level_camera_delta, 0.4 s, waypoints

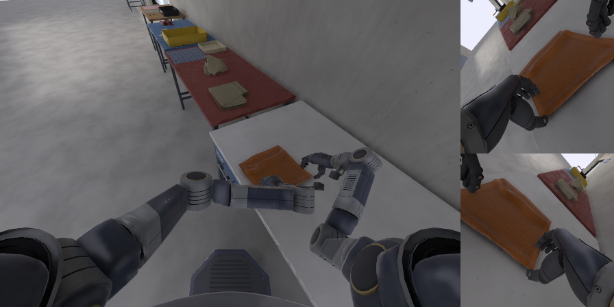R 376 627 385, 0 100 0, -58 0 82, 53, tips 15 13 124, 21 81 125, 4 81 126, -13 81 122, -28 84 109. L 180 627 280, 0 100 0, 31 0 -95, 53, tips 15 -13 124, 21 -80 125, 4 -81 125, -12 -82 122, -28 -84 109. Base. Head 0 52. Camera 1484, 0 78 62, 100 0 0

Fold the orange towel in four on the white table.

R498536504504500502501t500500500i500500500m500499500r500500500l500500500 L499536502505500502501t500500500i500500500m500499500r500499500l500499500 B500500500 E499500
